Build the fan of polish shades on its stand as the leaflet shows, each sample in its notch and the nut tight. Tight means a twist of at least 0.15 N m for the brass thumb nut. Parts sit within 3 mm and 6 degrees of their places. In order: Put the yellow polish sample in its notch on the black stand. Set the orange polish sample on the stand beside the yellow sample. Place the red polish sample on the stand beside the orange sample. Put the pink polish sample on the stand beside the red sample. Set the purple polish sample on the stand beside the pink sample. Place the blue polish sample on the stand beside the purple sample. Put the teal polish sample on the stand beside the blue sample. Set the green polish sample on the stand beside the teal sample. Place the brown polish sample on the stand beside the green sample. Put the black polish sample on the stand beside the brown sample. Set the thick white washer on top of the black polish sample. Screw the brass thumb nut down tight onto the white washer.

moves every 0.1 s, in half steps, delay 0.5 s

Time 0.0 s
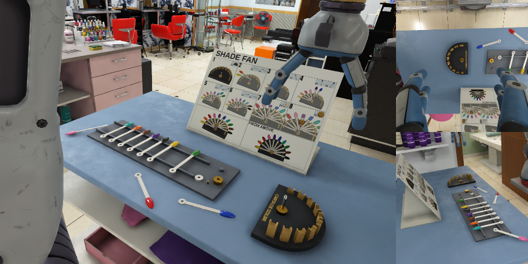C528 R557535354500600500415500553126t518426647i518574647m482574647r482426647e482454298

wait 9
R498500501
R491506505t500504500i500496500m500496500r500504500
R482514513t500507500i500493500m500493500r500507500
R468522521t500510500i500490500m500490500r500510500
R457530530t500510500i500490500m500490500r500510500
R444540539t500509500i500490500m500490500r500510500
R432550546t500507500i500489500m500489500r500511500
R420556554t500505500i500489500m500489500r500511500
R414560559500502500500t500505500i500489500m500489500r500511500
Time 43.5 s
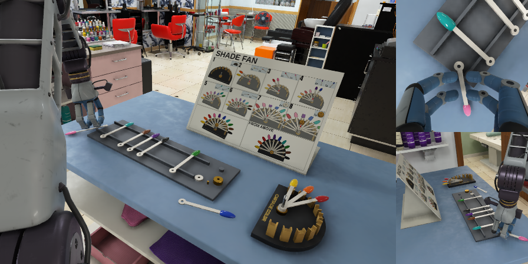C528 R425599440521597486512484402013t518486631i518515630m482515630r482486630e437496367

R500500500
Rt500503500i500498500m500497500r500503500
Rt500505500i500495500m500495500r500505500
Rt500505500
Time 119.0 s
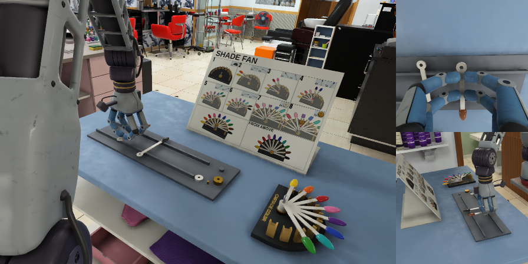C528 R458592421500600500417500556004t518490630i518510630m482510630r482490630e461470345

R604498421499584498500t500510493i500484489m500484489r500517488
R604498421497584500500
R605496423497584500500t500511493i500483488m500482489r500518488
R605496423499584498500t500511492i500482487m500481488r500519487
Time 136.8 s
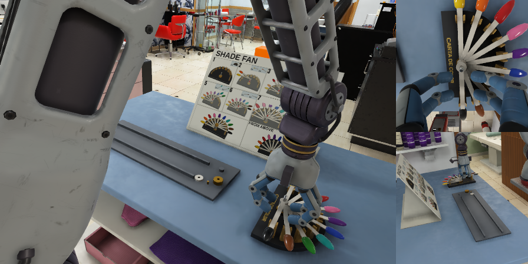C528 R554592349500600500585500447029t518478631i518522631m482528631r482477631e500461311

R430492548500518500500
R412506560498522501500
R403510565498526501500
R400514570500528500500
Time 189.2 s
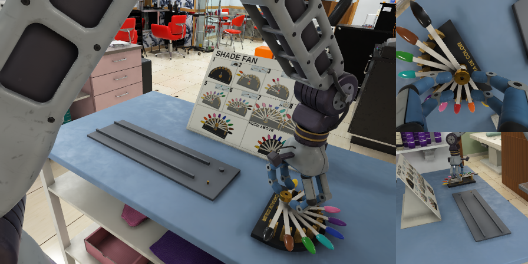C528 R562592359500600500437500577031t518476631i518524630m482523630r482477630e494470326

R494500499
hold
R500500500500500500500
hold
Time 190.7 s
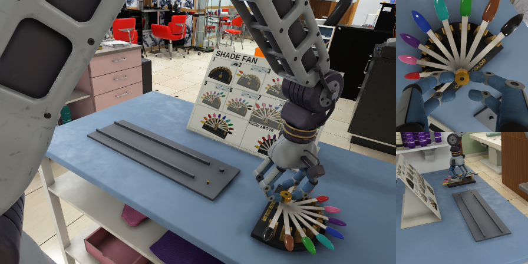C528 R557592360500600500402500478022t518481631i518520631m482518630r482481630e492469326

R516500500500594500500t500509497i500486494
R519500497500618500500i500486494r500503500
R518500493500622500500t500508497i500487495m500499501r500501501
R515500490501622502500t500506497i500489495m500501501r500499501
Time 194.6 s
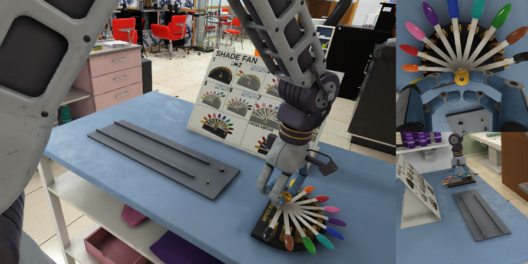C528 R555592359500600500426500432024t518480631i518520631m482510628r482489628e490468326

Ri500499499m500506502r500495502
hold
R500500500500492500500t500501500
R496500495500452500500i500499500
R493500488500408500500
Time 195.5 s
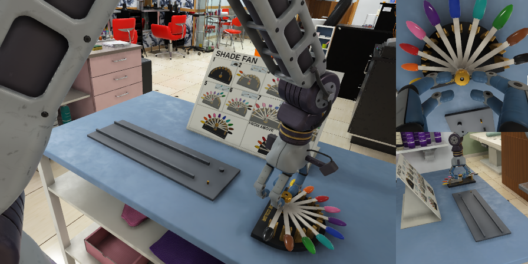C528 R555592359500600500436500423031t518477631i518524630m482522630r482478630e490468326

R507500484500378500500
R511500485500378500500
R514500488500378500500
R516500492500378500500
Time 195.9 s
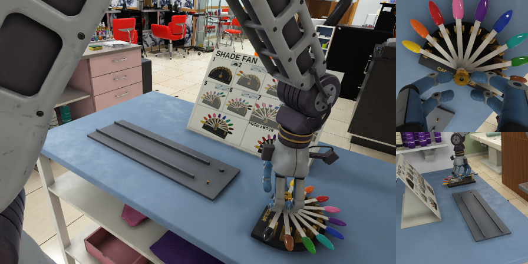C528 R554592355500600500517500401030t518477631i518523630m482523630r482478630e489467324

R519500495500378500500
R520502499500378500500
R518500503500378500500
R516500507500378500500
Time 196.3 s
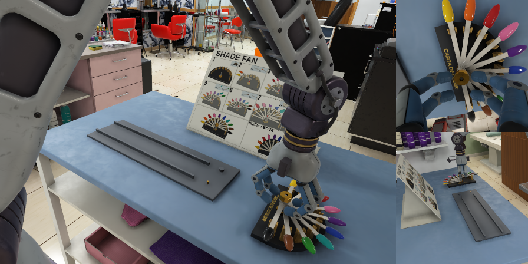C528 R556592352500600500587500450030t518477631i518523630m482523630r482478630e490467322

R515500511500376500500
R512500514500376500500
R508500516500378500500
R504500517502378499500
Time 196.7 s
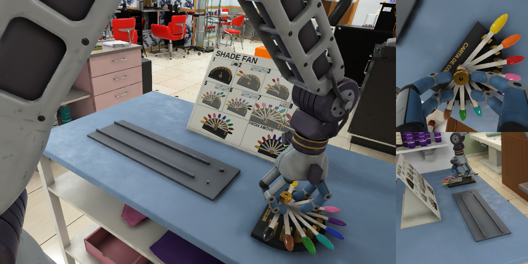C528 R560592352500600500594500535030t518477631i518523630m482523630r482478630e493469323

R503500519502378499500
R497500518500378500500
R494500518500378500500
R492500515500386500500
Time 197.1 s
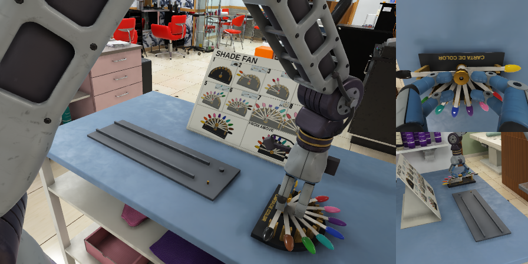C528 R562592354500600500532500595030t518477631i518523630m482523630r482478630e495470324

R494500508500428500500
R497500503500472500500
hold
hold
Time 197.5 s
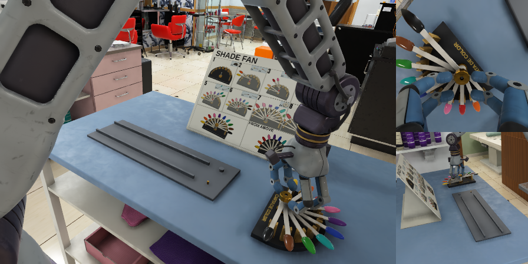C528 R562592358500600500447500585030t518477631i518523630m482523630r482478630e495471326

Rt500502499i500499500m500499500r500501500
Rt500505499i500495500m500495500r500505500
Rt500505500
Ri500495500m500495500r500505500
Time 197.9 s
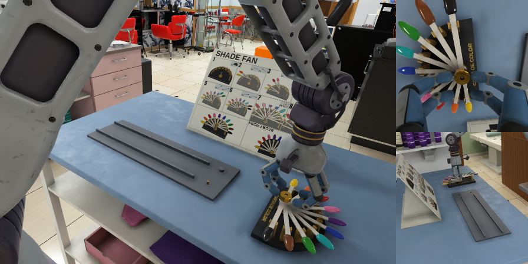C528 R561592359500600500423500564030t518477631i518523630m482523630r482478630e494470326

Rt500503500i500501500m500495500r500505500
Rt500497500i500501500m500495500r500505500
Rt500497500
Rm500495500r500505500
Rm500495500r500505500
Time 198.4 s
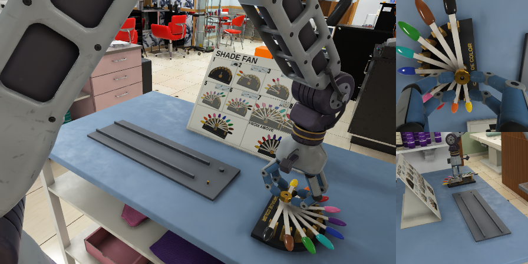C528 R561592359500600500423500564023t518481631i518520631m482518630r482482630e494470326

hold
Rm500495500r500505500
Rm500495500r500505500
Rm500495500r500505500
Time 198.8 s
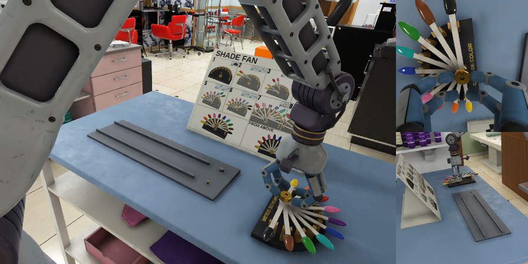C528 R561592359500600500423500564026t518479631i518521631m482513630r482487630e494470326

Rt500506499i500494498m500496498r500504498
Rt500513495i500485493m500488492r500512492
Rt500517491i500477487m500481485r500519485
Rt500516491i500477486m500480484r500520484
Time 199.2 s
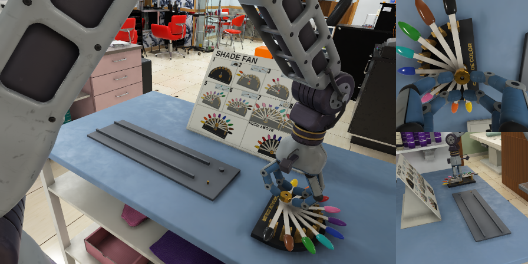C528 R561592359500600500423500564026t518479631i518521631m482508630r482493630e494470326

Rt500516491i500476486m500479484r500521484
R500500500500508500500
R503500495500548500500
R505500488500592500500
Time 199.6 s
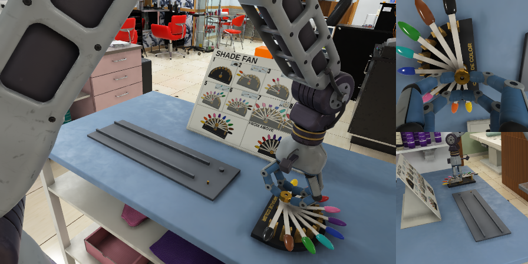C528 R561592359500600500423500564019t518483630i518518630m482506630r482494630e494470326

R506500482500616500500
R503500482500620500500
R500502482500622500500
R496502483500622500500
R492500484500622500500
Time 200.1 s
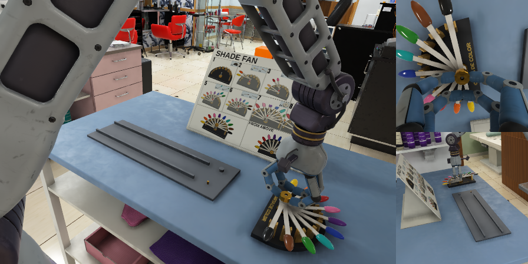C528 R562592358500600500439500580018t518484630i518518630m482506630r482494630e495470326

R488502486500622500500
R485502489500622500500
R485502492500620500500
R483502496500620500500
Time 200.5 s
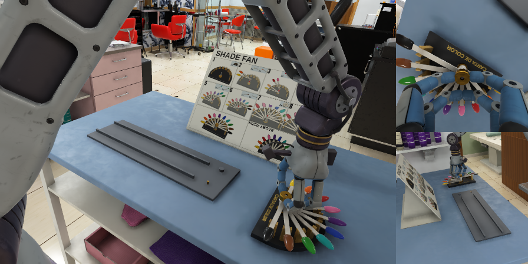C528 R562592355500600500521500598018t518484630i518518630m482506630r482494630e494470324

R482502500500622500500
R483502504500622500500
R484502506500622500500
R485502510500622500500
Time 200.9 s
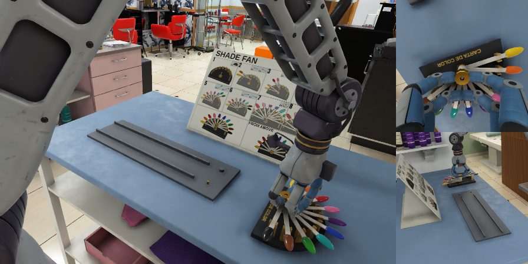C528 R560592352500600500589500547018t518484630i518518630m482506630r482494630e493468323

R489502512498618501500
R492504512498598501500
R495504509500576500500
R498502507500566500500
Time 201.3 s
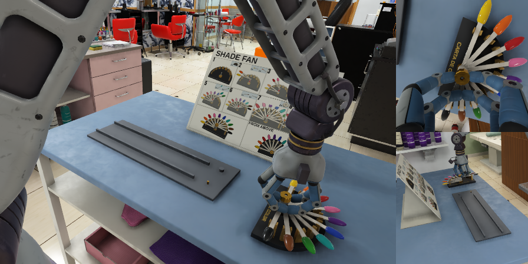C528 R556592352500600500593500462018t518484630i518518630m482506630r482494630e490467322

R499502508500564500500
R499504508500562500500
R501504507500558500500
R501502504498538501500
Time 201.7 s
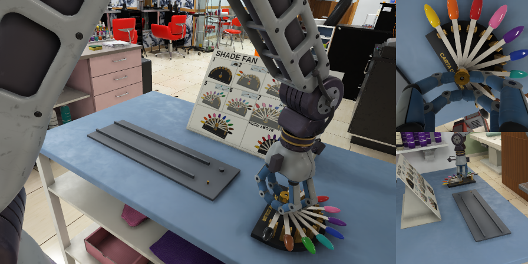C528 R554592354500600500541500409018t518484630i518518630m482506630r482494630e489467323

R500502500500516503500
hold
hold
R502504499500510500500
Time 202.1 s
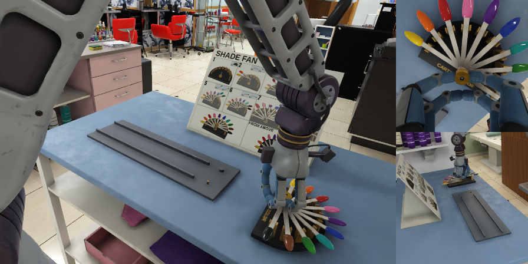C528 R553592356501600500497500400018t518483630i518518630m482506630r482494630e489467324

R503502503500518500500
R501502502500514500500
hold
hold
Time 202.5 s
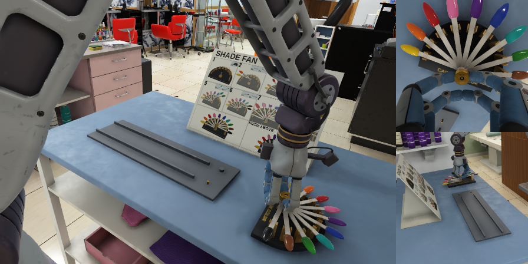C528 R553592357500600500486500401018t518483630i518518630m482506630r482494630e489467325

Rt500513493i500482491m500483489r500517489
Rt500504498i500493498m500494497r500506497
Rt500499500i500499500m500499500r500501500
Ri500499500m500501500r500499500
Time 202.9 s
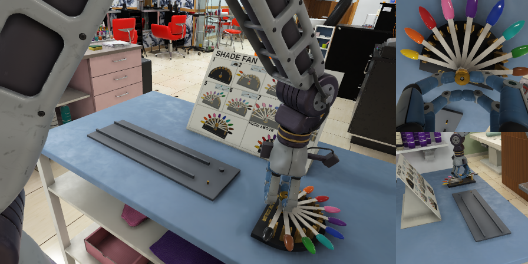C528 R554592357500600500478500403018t518483630i518518630m482506630r482494630e489467325

Ri500501500
Rt500500499m500501499r500499499
Rt500498499i500503499m500503499r500497499
Rt500494500i500506500m500508500r500492500
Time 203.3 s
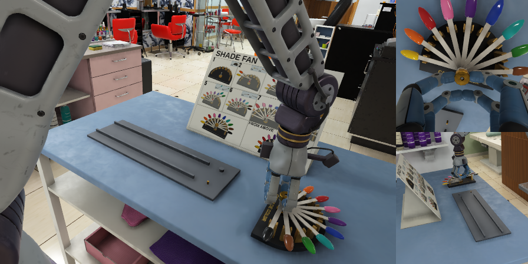C528 R554592357500600500477500403021t518482631i518519630m482506631r482494631e489467325

Rt500490501i500511500m500515501r500485501
Ri500508501m500515501r500485501
Rt500497501i500504500
Rt500502500i500499500
Rt500504499
Ri500497500
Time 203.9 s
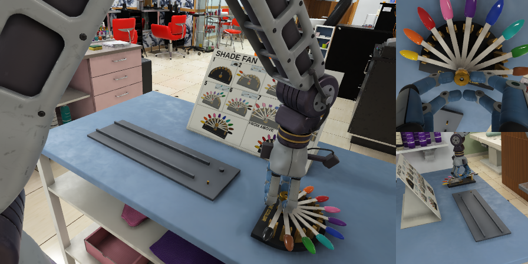C528 R554593357500600500477500403030t518477630i518523630m482512630r482488630e490467325

hold
Ri500498500
R500496500
R500494500i500499500
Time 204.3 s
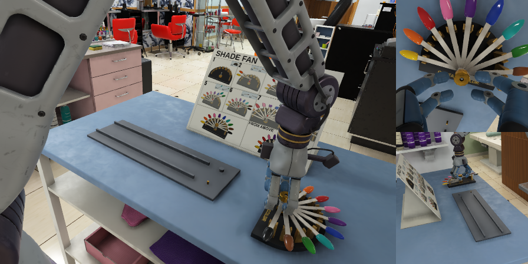C528 R554592357500600500477500403039t518473631i518529631m482524631r482476631e490467325

R500490500
R501482502
R500472500500502500500
R500460500
R500446500
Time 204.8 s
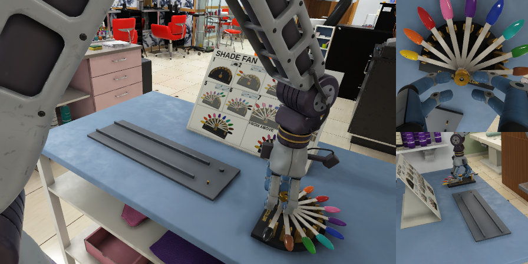C528 R554592357500600500477500403034t518475630i518526630m482525631r482475631e489467325

R500434500
R500426500
R500430500
R500440500
